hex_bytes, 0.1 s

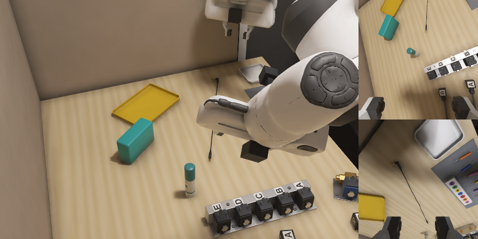R 145 641 1144, -7 98 -18, 91 -1 -41, 40. L 95 526 572, -25 80 54, 94 34 -7, 80. Camera 818, -3 64 76, 100 4 0

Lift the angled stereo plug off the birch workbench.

8267838C07F689274080080C7FE807800800800000
